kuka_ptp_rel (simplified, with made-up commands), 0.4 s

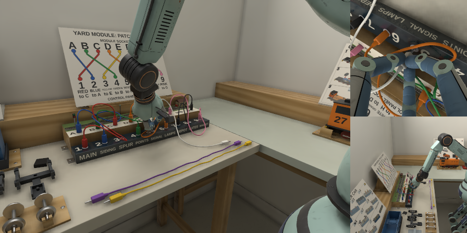R joints -15 36 111 -89 33 21, 544 17 67, 47 -42 -78, 33 90 -28, 4, tips 0 -13 146, 3 1 143, -11 8 146. Torso joints 271. Base. Camera -39 349 326, 76 -56 -33, -58 -81 4

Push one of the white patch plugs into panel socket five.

PTP_REL {A1 0.23, A2 0.97, A3 -0.51, A4 -0.86, A5 -0.13, A6 0.80}
GRIP(0.0)
